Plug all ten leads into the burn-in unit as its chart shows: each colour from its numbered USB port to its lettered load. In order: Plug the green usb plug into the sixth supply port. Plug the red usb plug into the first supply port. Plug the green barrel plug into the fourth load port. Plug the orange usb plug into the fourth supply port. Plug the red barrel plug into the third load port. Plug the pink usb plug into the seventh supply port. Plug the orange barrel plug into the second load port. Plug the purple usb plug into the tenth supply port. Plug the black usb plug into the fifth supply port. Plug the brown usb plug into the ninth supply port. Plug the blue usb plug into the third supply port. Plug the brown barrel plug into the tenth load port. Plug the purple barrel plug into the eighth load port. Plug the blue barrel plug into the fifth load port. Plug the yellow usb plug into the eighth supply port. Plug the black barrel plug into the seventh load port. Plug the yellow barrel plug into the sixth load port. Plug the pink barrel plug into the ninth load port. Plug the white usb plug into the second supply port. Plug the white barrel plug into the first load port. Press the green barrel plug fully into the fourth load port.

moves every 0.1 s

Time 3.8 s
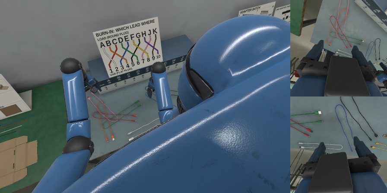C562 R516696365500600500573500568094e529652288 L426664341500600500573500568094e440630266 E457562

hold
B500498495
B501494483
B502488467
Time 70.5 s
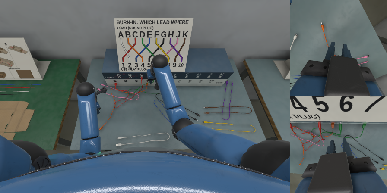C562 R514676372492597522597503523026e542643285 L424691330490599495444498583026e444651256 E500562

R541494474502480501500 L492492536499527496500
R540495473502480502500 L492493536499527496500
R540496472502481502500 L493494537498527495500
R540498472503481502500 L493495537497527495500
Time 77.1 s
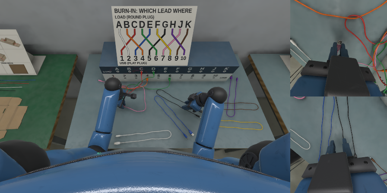C562 R558680332469593521557500582026e553652248 L465692336505600498530500595013e448651260 E500562

L538511483500497500500
L533512487500498499500
L527512491500498499500
L520512494
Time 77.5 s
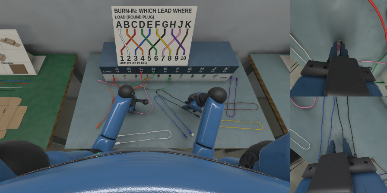C562 R557680332469593521557500582026e553652248 L481698329505600499525500597013e449651257 E500562

L513511497500500499515
L506506499500500499513
L502501500
hold
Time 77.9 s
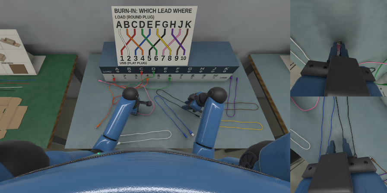C562 R558680332469593521557500582026e553652248 L485700329505600498525500597018e450651257 E500562

hold
hold
hold
hold
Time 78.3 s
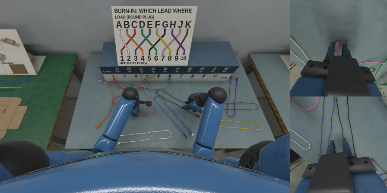C562 R558680332469593521557500582026e553652248 L485700329505600499525500597026e450651257 E500562

hold
hold
hold
hold
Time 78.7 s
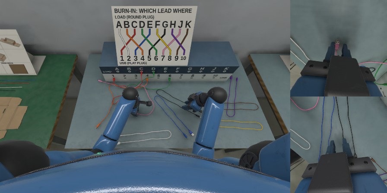C562 R558680332469593521557500582026e553652248 L485700329505600498525500597026e450651257 E500562

hold
hold
hold
hold
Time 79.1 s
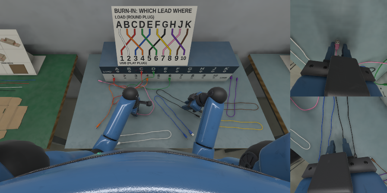C562 R558680332469593521557500582026e553652248 L485700329505600498525500597026e450651257 E500562

hold
hold
hold
hold
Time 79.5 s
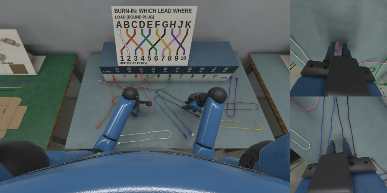C562 R558680332469593521557500582026e553652248 L485700329505600498525500597026e450651257 E500562

hold
hold
hold
hold
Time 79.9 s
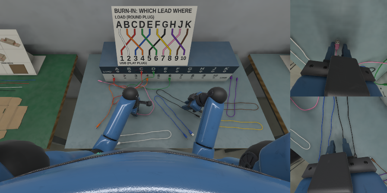C562 R558680332469593521557500582026e553652248 L485700329505600499525500597026e450651257 E500562

hold
R490495499 L499490493501500500495
R477490499 L497479487502501500500
R465491498500497500500 L492470484505507498500
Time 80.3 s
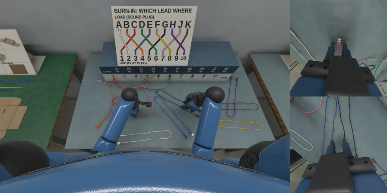C562 R553678332469593521557500582026e553652247 L484696326505600500525499597026e448652254 E500562

R456494497500495500500 L488465484508513497500
R450496496500493500500 L483466489510520497500
R447498496500491500500 L479470497511526499500
R446500497500491500500 L476475503511528501500
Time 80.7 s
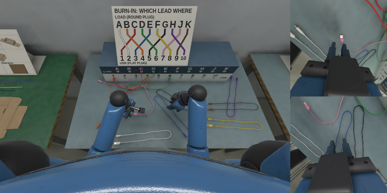C562 R535677331468593518550500587026e554652246 L479683322511599511547485587021e444652245 E500562

R446502498500491501500 L474479508511528503500
R446504498500490501500 L473483512510528505500
R447505498500490501500 L472485515509528506500
R449508497500491501500 L471488517507529508500
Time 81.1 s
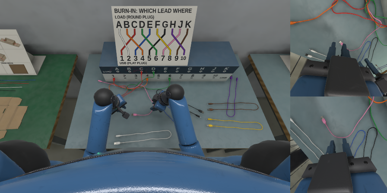C562 R508678330466593513536500593026e552652251 L466673326513597522582477552021e445652242 E500562

R451510498500492501500 L471490519506529509500
R458512498500493501500 L472493521505529509500
R467514498500495501500 L472495523505529509500
R478516499500497501500 L473497523504529509500
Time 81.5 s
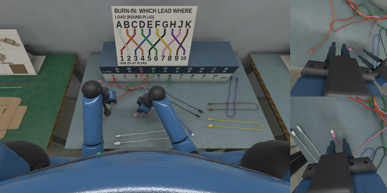C562 R490684328465593509526500597026e549651256 L453670335511596525599486509021e446652250 E500562

R487516500 L474497524504529509500
R494510500 L474499525503529509500
L475501526502529509500
L476502526501529508500
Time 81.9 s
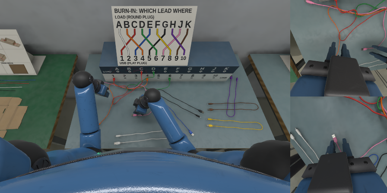C562 R486688328464593509525500597026e548651257 L441670346510596524594499465021e444651262 E500562

L476503527500529507500
L477505528499530506500
L478506528498530505500
L479507529498530504500
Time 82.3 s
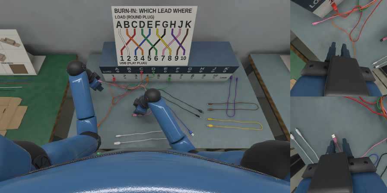C562 R486688328464593509525500597026e548651256 L431672358511598518568505427021e440647277 E500562

L481508529498530503500
L483510529498530501500
L484511529498530500500
L485513531499530500500
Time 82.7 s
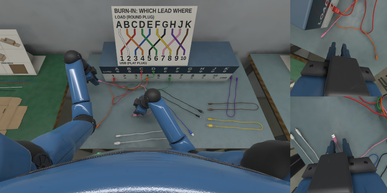C562 R486688328464593509525500597026e548651256 L424676370515598509534503406021e434639292 E500562

L487515532501528500500
L490517531503521500500
L493517529503514500500
L496515524502507501500
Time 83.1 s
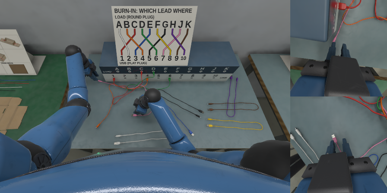C562 R486688328464593509525500597026e548651256 L419683383518598503498504400021e429629306 E500562

L498511518
L500506509
L501502503501500500500
hold
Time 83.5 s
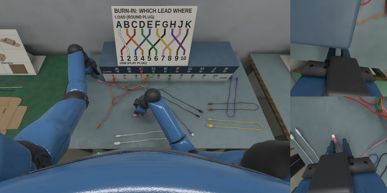C562 R486688328464593509525500597026e548651256 L418687390518598504494505400021e428624311 E500562

hold
L500509498500502500500
L501519497500504500500
L501522497500504500500
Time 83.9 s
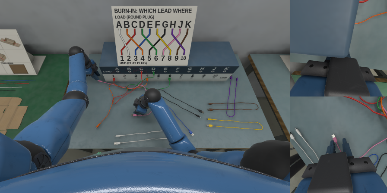C562 R486688328464593509525500597026e548651256 L418692389518598503491505401021e428624311 E500562

L501519498
L500514499500501501500
L500510499
L500507500
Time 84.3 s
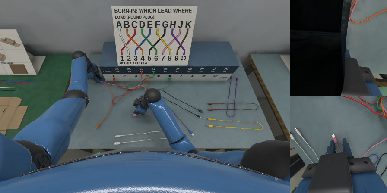C562 R486688328464593509525500597026e548651256 L418698389518598503488505401021e428623312 E500562

L500505500
L500503500
hold
L500501499500500500479
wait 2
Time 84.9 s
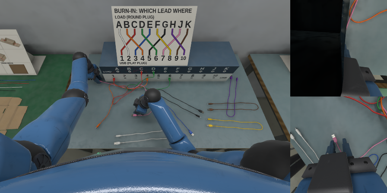C562 R486688328464593509525500597026e548651256 L418700389517598503488505401021e428623312 E500562

hold
hold
hold
hold
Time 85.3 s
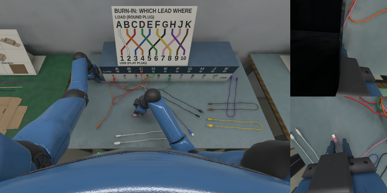C562 R486688328464593509525500597026e548651257 L418700389517598503488505401009e428623312 E500562

hold
L499493494
L499486486501499499500
L499484474500492500500
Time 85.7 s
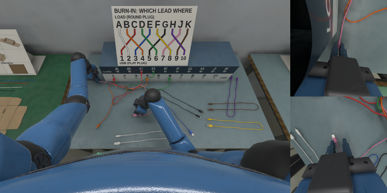C562 R486688328464593509525500597026e548651256 L418696384518598504490506401009e429628307 E500562

L500484465499485500500
L502488459500478500500
L504493456500474500500
L505500456499473500500
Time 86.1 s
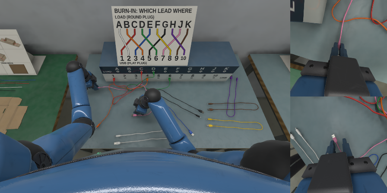C562 R486688328464593509525500597026e548651257 L419692367515598510524506403009e433642288 E500562

L505506459499474499500
L504511465500478499500
L503514473500484499500
L502514482500492500500
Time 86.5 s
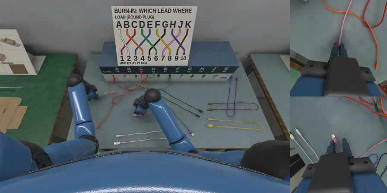C562 R486688328464593509525500597026e548651257 L421696354513598513550505413009e438649271 E500562

L501513491500498500514
L501508496500500500512
hold
hold
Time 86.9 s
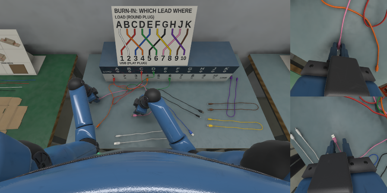C562 R486688328464593509525500597026e548651256 L421700351512598514551506414020e439649267 E500562

L500500499
hold
hold
hold
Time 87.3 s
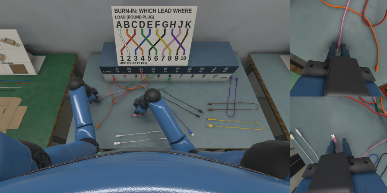C562 R486688328464593509525500597026e548651256 L421700351512598514551506414021e439649267 E500562

hold
hold
hold
hold
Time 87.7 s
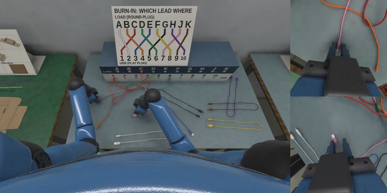C562 R486688328464593509525500597026e548651256 L421700351512598514551506414021e439649267 E500562

hold
hold
hold
hold
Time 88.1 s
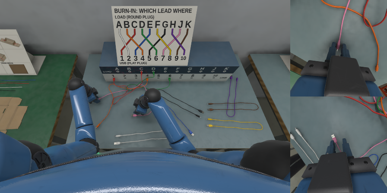C562 R486688328464593509525500597026e548651256 L421700351512598514551506414021e439649267 E500562

hold
hold
hold
hold
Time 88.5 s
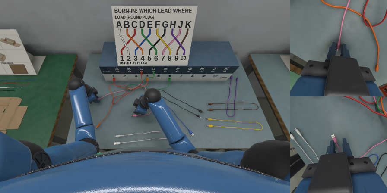C562 R486688328464593509525500597026e548651256 L421700351512598514551506414021e439649267 E500562

hold
hold
hold
hold
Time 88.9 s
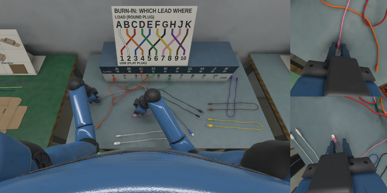C562 R486688328464593509525500597026e548651256 L421700351512598514551506414021e439649267 E500562

hold
hold
hold
hold
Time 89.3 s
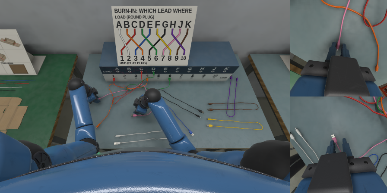C562 R486688328464593509525500597026e548651256 L421700351512598514551506414021e439649267 E500562

hold
R498508495500491500500
R496517491500482500500
R496519491500483500500
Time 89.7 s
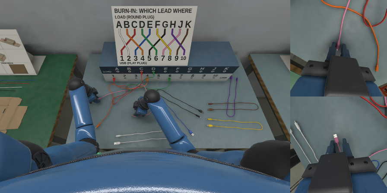C562 R485693326463593503508500600026e548651257 L421700351512598514551506414021e439649267 E500562

R497517493501488500500
R498513496501493501500
R500510498
R501508500
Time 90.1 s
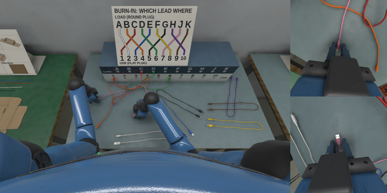C562 R485698324462593500500499600026e549651256 L421700351512598514551506414021e439649267 E500562

R500506500500500500474
hold
hold
hold
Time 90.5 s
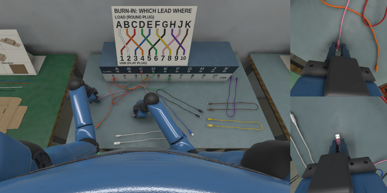C562 R484699324462593500499500600013e548651257 L421700351512598514551506414021e439649268 E500562

hold
L500500501
hold
hold
R504491502 L501489496
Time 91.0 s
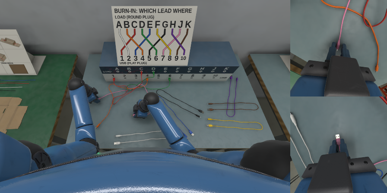C562 R484699324462592500499500600013e548651256 L421700351512598514551506414021e439649268 E500562

R509481504500501499500 L502479491499497500500
R518475508499505498500 L502479488498487499500
R527474512498509498500 L503484487496476499500
R535477517498517497500 L503489488496471499500
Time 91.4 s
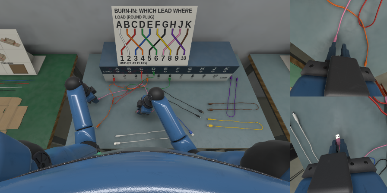C562 R492690328464593502507501600013e549651257 L422691346510599513567503426021e440650264 E500562

R541481520498524495500 L502492490496470498500
R543485521498527495500 L502494491496470498500
R544488523498527495500 L502495491496470499500
R544491524499528496500 L502495490497470499500
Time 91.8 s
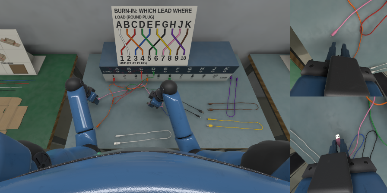C562 R508683336471595510539502592013e550651258 L423689343507599512591498458021e442651261 E500562

R544493525500528497500 L502494490497470499500
R544495525501528497500 L502495490497470499500
R544497526502528498500 L502496490497470499500
R543499528503528499500 L502496490498469499500
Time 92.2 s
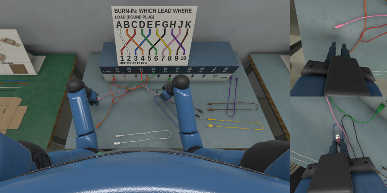C562 R530680348482596522577500564013e552651261 L424686338503599509600496509021e443651258 E500562

R542500529503528500500 L502495490498469500500
R541502530504528500500 L502496489498470500500
R540505531504527501500 L503497489499470500500
R536508532505526502500 L503497489500470500500
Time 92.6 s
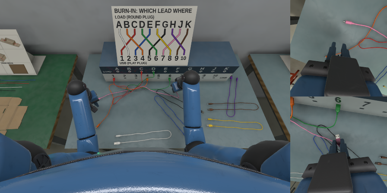C562 R548681361493595531596499527013e553650267 L425685333499600508585496553021e444652255 E500562

R531510531505523502500 L502497489501470500500
R523511529504516501500 L502497489501469500500
R516511526503510501500 L502497489501469500500
R509511522502505500500 L502497489501470500500
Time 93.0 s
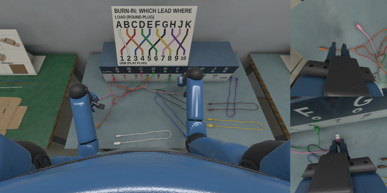C562 R559686374499593538600500502013e555648274 L426683328495600508551495586021e445652250 E500562

R505510517 L502498489502470500500
R501505510 L502498489502470500500
R500501503500500500500 L502498489502470500500
L503498489503470500500
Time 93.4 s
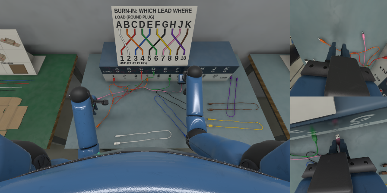C562 R560689379500592538600500500013e555647277 L427682323491599508508493599021e446652245 E500562

L503499489503469500500
L502499489503469500500
L502499488503470500500
L502500489503470500500
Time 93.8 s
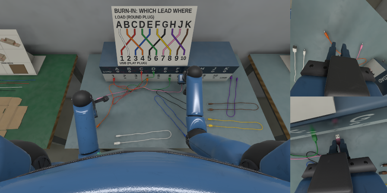C562 R560689379500592538600500500013e555647277 L428682318487599508462488592021e447651240 E500562

L502501488503470500500
L503501487503470500500
L503503485502472500500
L503508485499481500500
